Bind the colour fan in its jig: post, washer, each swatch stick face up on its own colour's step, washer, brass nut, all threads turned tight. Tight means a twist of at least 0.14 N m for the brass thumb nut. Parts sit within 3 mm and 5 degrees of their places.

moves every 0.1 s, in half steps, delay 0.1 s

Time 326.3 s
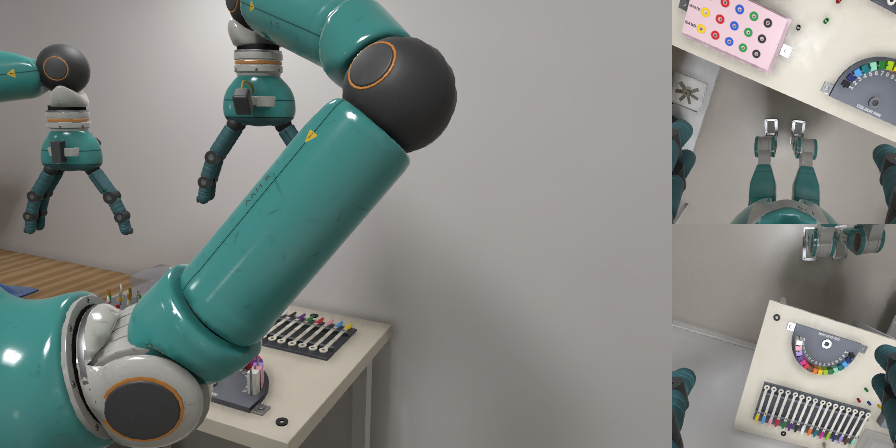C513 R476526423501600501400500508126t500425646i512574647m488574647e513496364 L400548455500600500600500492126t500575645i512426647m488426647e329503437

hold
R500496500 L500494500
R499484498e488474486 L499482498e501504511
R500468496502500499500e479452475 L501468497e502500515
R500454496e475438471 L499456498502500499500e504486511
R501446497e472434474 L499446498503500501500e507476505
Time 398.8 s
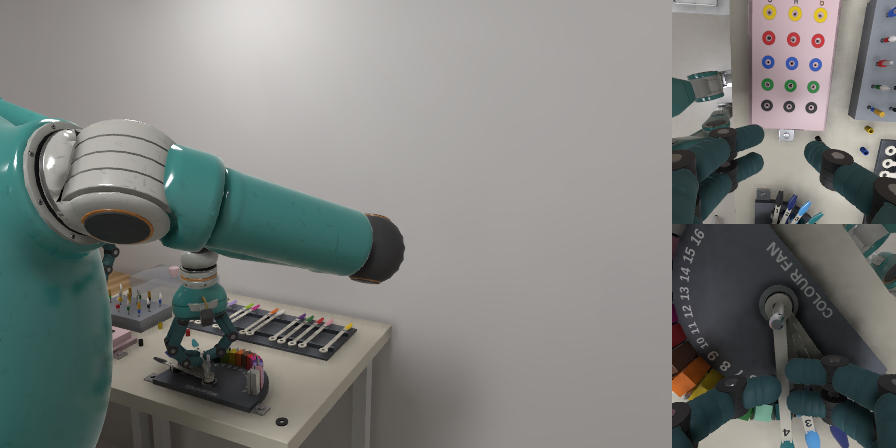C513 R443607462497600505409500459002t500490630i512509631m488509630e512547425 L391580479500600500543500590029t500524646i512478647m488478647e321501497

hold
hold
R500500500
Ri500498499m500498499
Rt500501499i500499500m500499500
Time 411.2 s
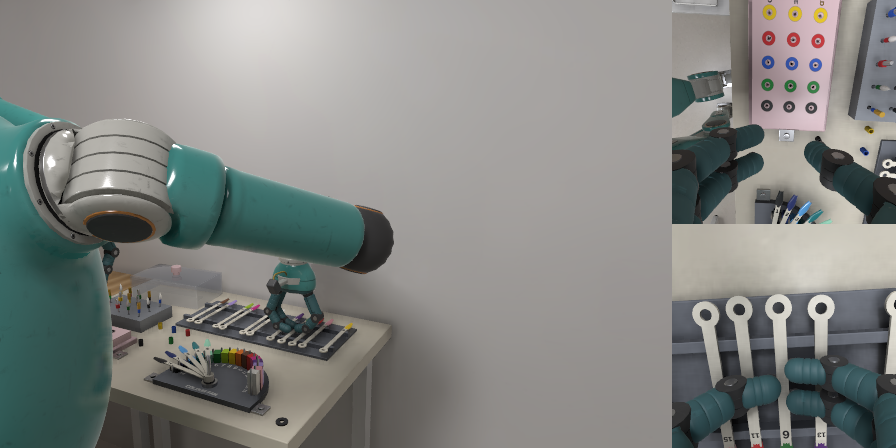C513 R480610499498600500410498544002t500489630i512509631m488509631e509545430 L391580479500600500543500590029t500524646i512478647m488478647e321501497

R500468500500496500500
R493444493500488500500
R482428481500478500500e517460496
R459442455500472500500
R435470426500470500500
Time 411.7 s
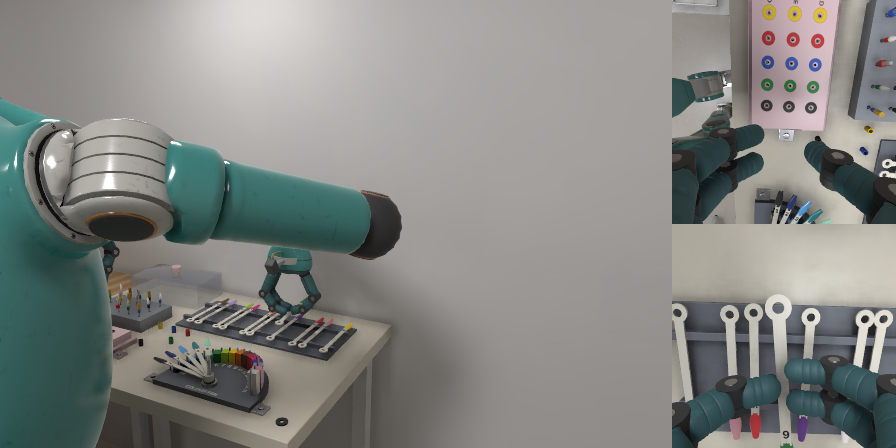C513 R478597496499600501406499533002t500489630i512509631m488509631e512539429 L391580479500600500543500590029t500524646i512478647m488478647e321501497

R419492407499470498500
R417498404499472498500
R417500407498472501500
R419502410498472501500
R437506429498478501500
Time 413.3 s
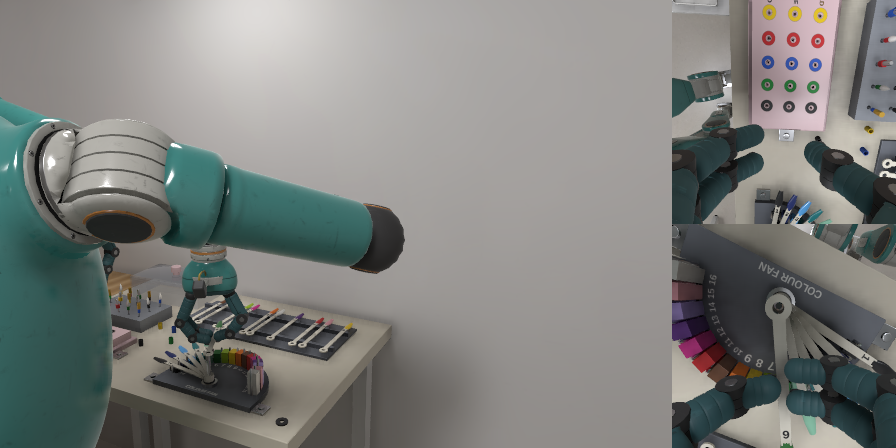C513 R448599463500600498400500495002t500489630i512509631m488509631e512543426 L391580479500600500543500590029t500524646i512478647m488478647e321501497

R500532500
R500534500
R500528500
R500518500
hold
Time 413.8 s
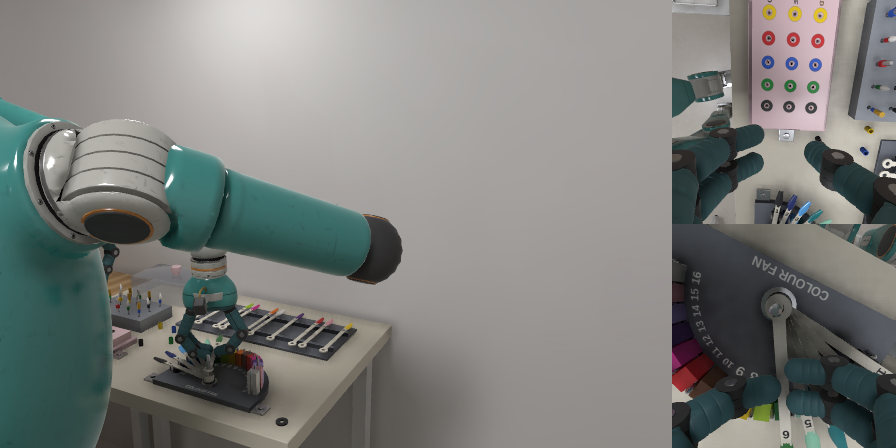C513 R448606463500600497400500495002t500489630i512509631m488509631e512547425 L391580479500600500543500590029t500524646i512478647m488478647e321501497

hold
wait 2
Rt500503498i500498499m500498499
Rt500501500i500499500m500499500
Rt500499500i500501500m500501500
Rt500497500i500503500m500503500
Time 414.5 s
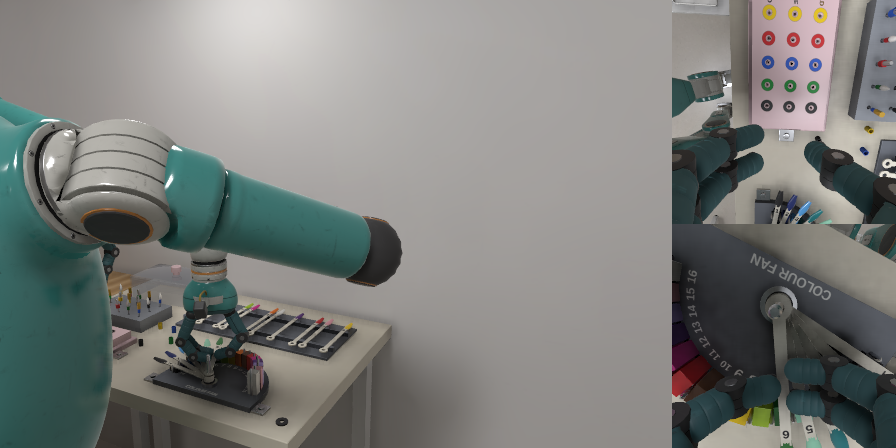C513 R448607463500600498400500495002t500489630i512509631m488509631e511548424 L391580479500600500543500590029t500524646i512478647m488478647e321501497

Rt500495500i500505500m500505500
Rt500497500
hold
hold
R500492500
R500474500499504498500
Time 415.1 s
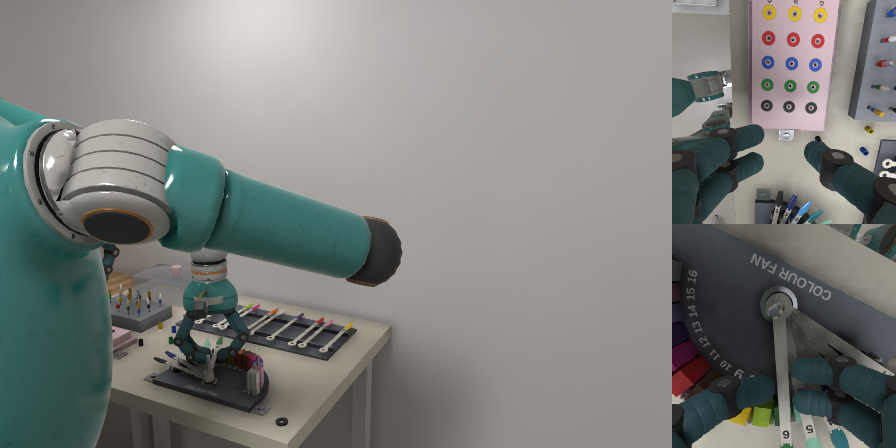C513 R448607463500600498400500495011t500485630i512513631m488513631e511548424 L391580479500600500543500590029t500524646i512478647m488478647e321501497

R500460514499510496500t500502500i500498500m500498500
R497456546500518493500
R496464576499524491500
R495482598499528488500
R494498611499528488500
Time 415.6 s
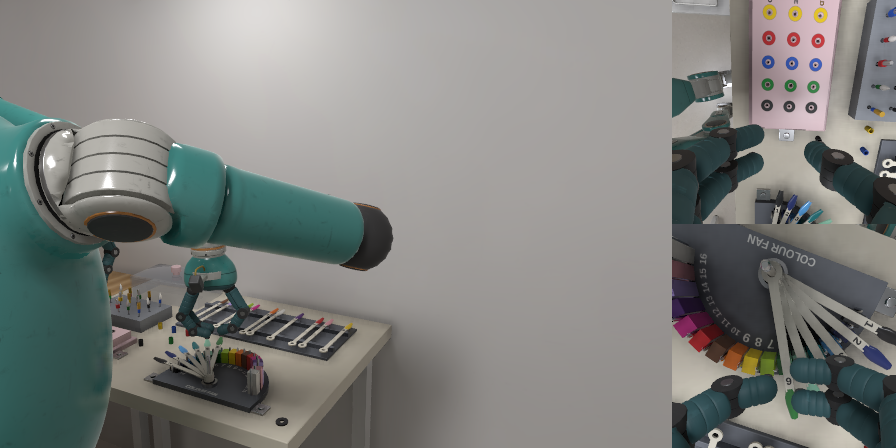C513 R448598469503600497400503505008t500487630i512512631m488512631e508544432 L391580479500600500543500590029t500524646i512478647m488478647e321501497

R493504617500526490500
R494504618502524489500
R495504617502524489500
R495508605502524492500
R494522584502520492500
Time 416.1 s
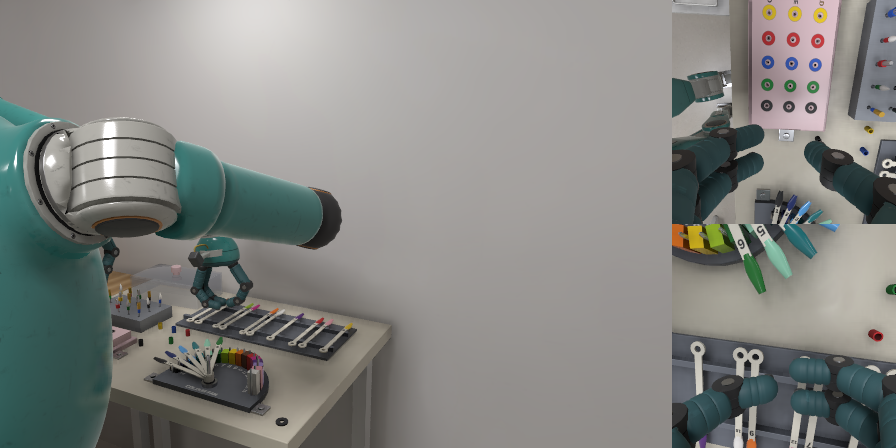C513 R446598502512599493406514532007t500487630i512512631m488512631e489541451 L391580479500600500543500590029t500524646i512478647m488478647e321501497

R498536557503512493500
R500542532
R501538512
hold
R500506500
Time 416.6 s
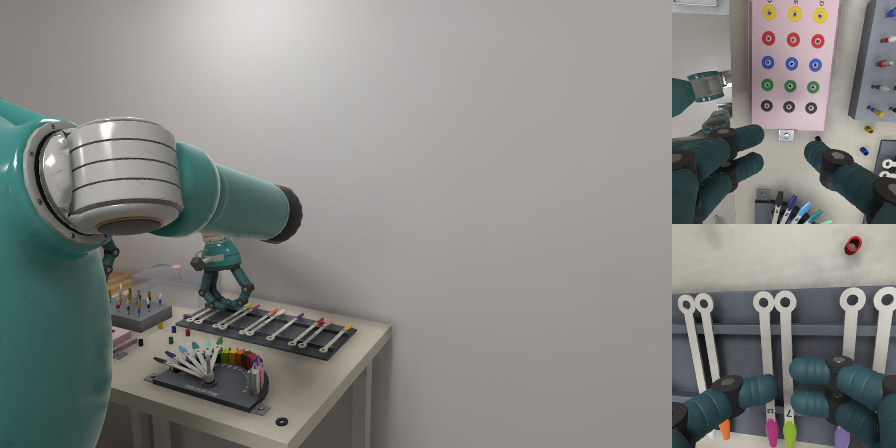C513 R445605516516598492411518541007t500487630i512512631m488512631e476543457 L391580479500600500543500590029t500524646i512478647m488478647e321501497

hold
R500502500500502500500
hold
R500500500500500500500
R499502498
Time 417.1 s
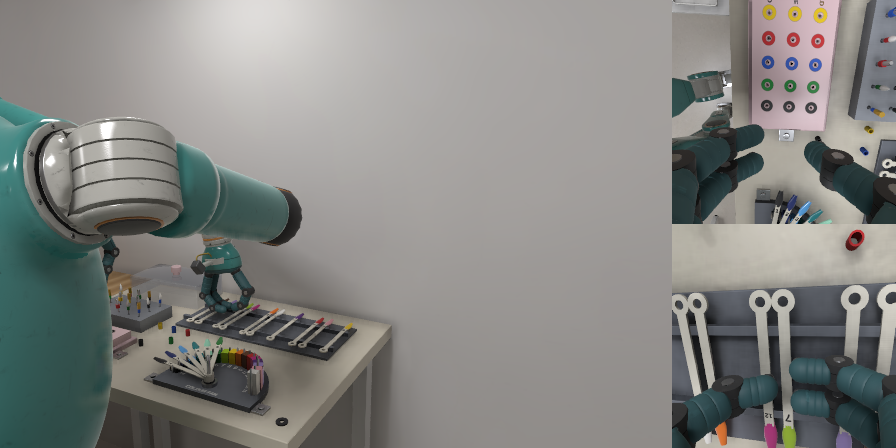C513 R446607516516598492411517542007t500487630i512512631m488512631e476543457 L391580479500600500543500590029t500524646i512478647m488478647e321501497

R498510497501502502500
R499516496502504503500
R501516497
R500512500
R500508500
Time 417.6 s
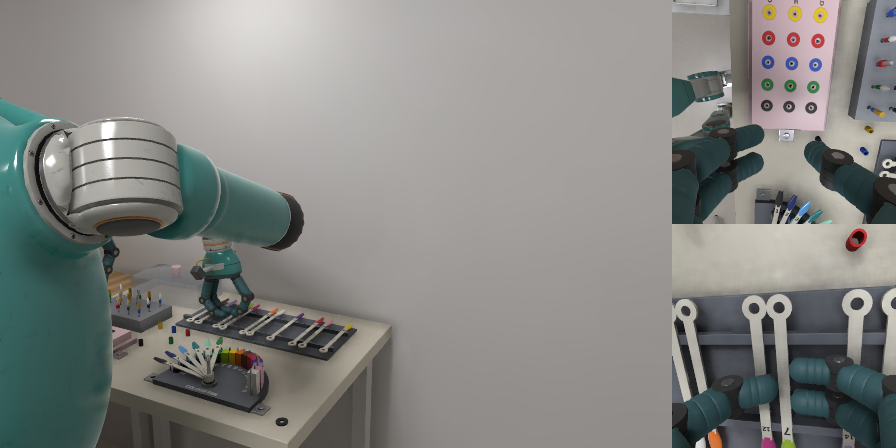C513 R445610516514599493411516543007t500487630i512512631m488512631e477545456 L391580479500600500543500590029t500524646i512478647m488478647e321501497

hold
R500502500
hold
Rt500504500i500494499m500495500
hold
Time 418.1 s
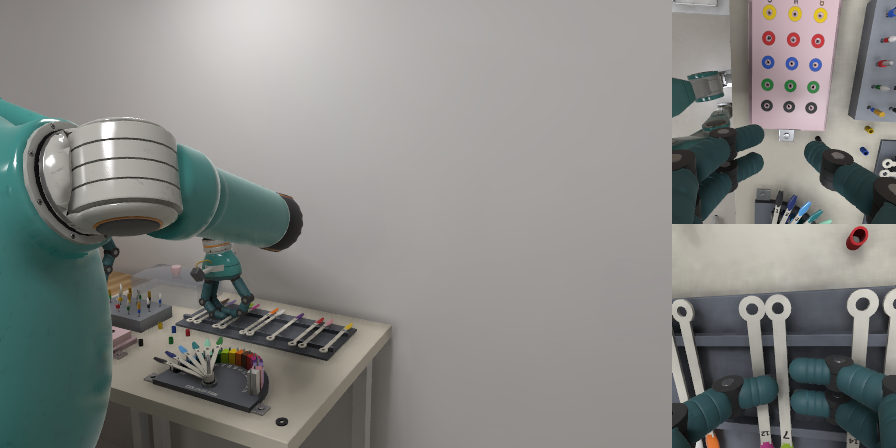C513 R445610516514599493411516543007t500488629i512511631m488511631e476545456 L391580479500600500543500590029t500524646i512478647m488478647e321501497

Rt500504500i500494500m500495500
Rt500500499i500499499m500499499
Rt500502497i500499498m500498498
Rt500504496i500498498
R500496500
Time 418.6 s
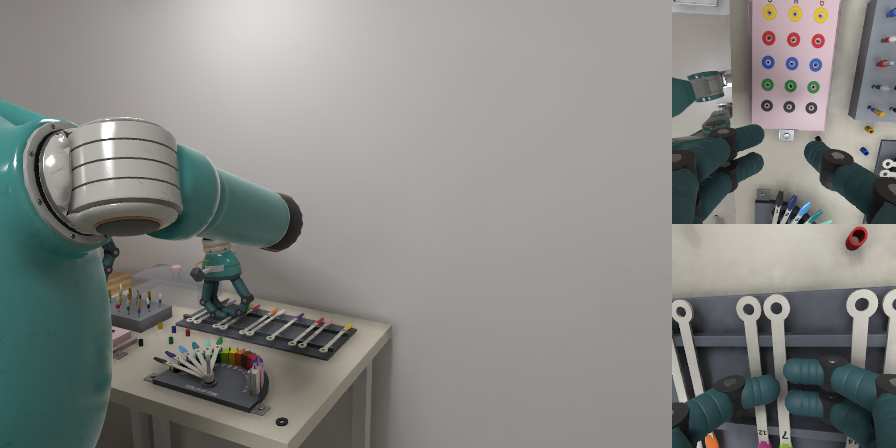C513 R445610516514599493411516543002t500489630i512508630m488508630e476545456 L391580479500600500543500590029t500524646i512478647m488478647e321501497

R500482500
R502462499499498503500
R502440492501492504500e529468497
R505434475502488506500
R507450439503486508500
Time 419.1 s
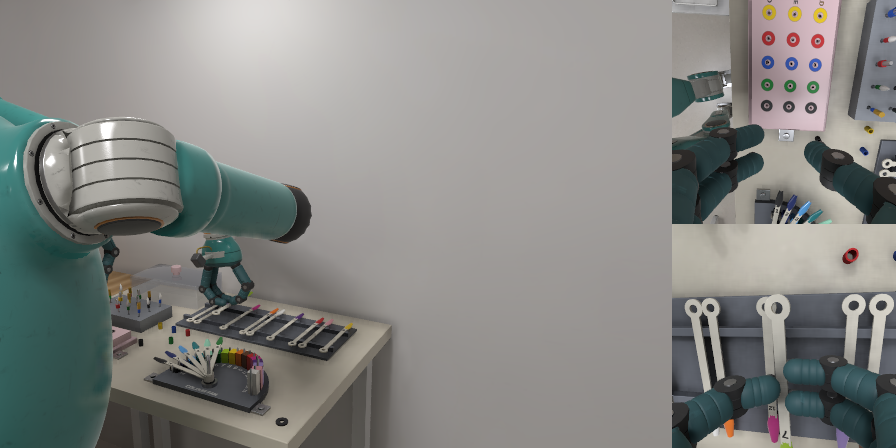C513 R445601514512599495409514540002t500489629i512508630m488508630e480542456 L391580479500600500543500590029t500524646i512478647m488478647e321501497

R510474406501484509500
R513490389501484509500
R513498384501486509500
R510502384500486507500
R510502384498486508500
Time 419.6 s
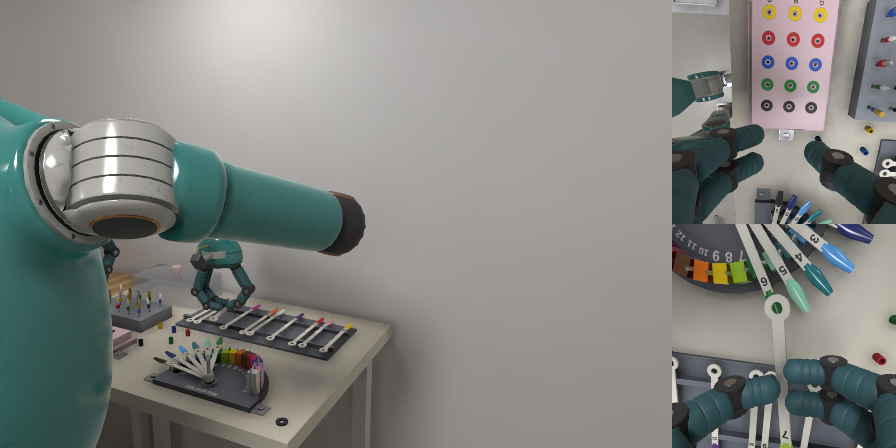C513 R448595491506600499404506528002t500489629i512508630m488508630e500542442 L391580479500600500543500590029t500524646i512478647m488478647e321501497

R510502391500486510500
R509504404500488507500
R507508432501492504500
R504510463499494503500
R500506486
